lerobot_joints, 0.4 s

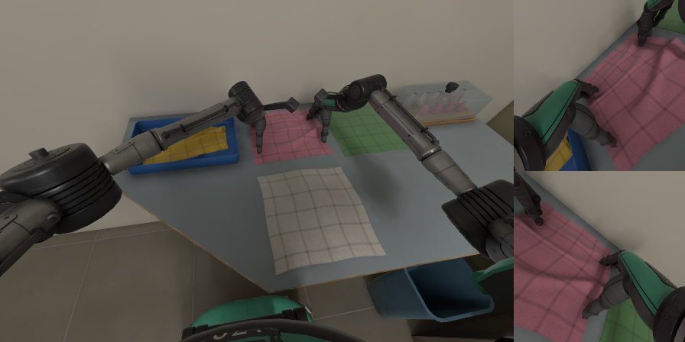R joints 45 41 -31 79 47 -63 12, 626 -296 16, -3 7 -100, 100 9 -2, 96, tips 15 -12 123, 21 104 125, 4 109 125, -13 107 121, -27 101 104. L joints 73 4 -78 63 39 -61 55, 607 -101 16, -4 -8 -100, -98 19 2, 96, tips 15 12 123, 21 -106 124, 4 -109 125, -12 -107 122, -28 -105 102. Torso joints 247. Base. Head -9 46. Camera 129 -12 471, 60 -10 -80, -15 -99 2
{"right_j1.pos": 45.3, "right_j2.pos": 40.5, "right_j3.pos": -30.9, "right_j4.pos": 79.1, "right_j5.pos": 47.4, "right_j6.pos": -62.9, "right_j7.pos": 11.8, "right_grip.pos": 100, "right_thumb_x.pos": 15.2, "right_thumb_y.pos": -12.2, "right_thumb_z.pos": 123.0, "right_index_x.pos": 20.7, "right_index_y.pos": 103.7, "right_index_z.pos": 124.9, "right_middle_x.pos": 3.6, "right_middle_y.pos": 109.4, "right_middle_z.pos": 124.7, "right_ring_x.pos": -12.7, "right_ring_y.pos": 107.0, "right_ring_z.pos": 121.4, "right_little_x.pos": -27.3, "right_little_y.pos": 101.5, "right_little_z.pos": 103.8, "left_j1.pos": 73.5, "left_j2.pos": 3.6, "left_j3.pos": -78.1, "left_j4.pos": 63.0, "left_j5.pos": 39.2, "left_j6.pos": -61.1, "left_j7.pos": 55.1, "left_grip.pos": 100, "left_thumb_x.pos": 15.4, "left_thumb_y.pos": 11.9, "left_thumb_z.pos": 123.0, "left_index_x.pos": 20.8, "left_index_y.pos": -105.8, "left_index_z.pos": 124.2, "left_middle_x.pos": 4.0, "left_middle_y.pos": -109.1, "left_middle_z.pos": 124.7, "left_ring_x.pos": -12.5, "left_ring_y.pos": -106.8, "left_ring_z.pos": 121.6, "left_little_x.pos": -27.8, "left_little_y.pos": -104.6, "left_little_z.pos": 102.0, "t1.pos": 247.0, "forward.pos": 0.0, "left.pos": 0.0, "turn_left.pos": 0.0, "pan.pos": -8.6, "tilt.pos": 45.9}

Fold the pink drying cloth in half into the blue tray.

{"right_j1.pos": 47.8, "right_j2.pos": 38.5, "right_j3.pos": -31.6, "right_j4.pos": 74.7, "right_j5.pos": 47.4, "right_j6.pos": -62.6, "right_j7.pos": 9.8, "right_grip.pos": 100, "right_thumb_x.pos": 15.3, "right_thumb_y.pos": -12.3, "right_thumb_z.pos": 123.3, "right_index_x.pos": 20.7, "right_index_y.pos": 105.5, "right_index_z.pos": 124.2, "right_middle_x.pos": 3.6, "right_middle_y.pos": 110.9, "right_middle_z.pos": 124.6, "right_ring_x.pos": -12.1, "right_ring_y.pos": 106.6, "right_ring_z.pos": 121.6, "right_little_x.pos": -28.5, "right_little_y.pos": 104.9, "right_little_z.pos": 102.2, "left_j1.pos": 74.1, "left_j2.pos": 1.1, "left_j3.pos": -77.4, "left_j4.pos": 57.3, "left_j5.pos": 40.7, "left_j6.pos": -59.4, "left_j7.pos": 52.1, "left_grip.pos": 100, "left_thumb_x.pos": 15.3, "left_thumb_y.pos": 12.0, "left_thumb_z.pos": 123.0, "left_index_x.pos": 20.7, "left_index_y.pos": -106.0, "left_index_z.pos": 124.3, "left_middle_x.pos": 3.1, "left_middle_y.pos": -114.1, "left_middle_z.pos": 123.8, "left_ring_x.pos": -12.9, "left_ring_y.pos": -106.9, "left_ring_z.pos": 121.6, "left_little_x.pos": -27.7, "left_little_y.pos": -104.9, "left_little_z.pos": 102.4, "t1.pos": 246.9, "forward.pos": 0.0, "left.pos": 0.0, "turn_left.pos": 0.0, "pan.pos": -8.7, "tilt.pos": 45.9}
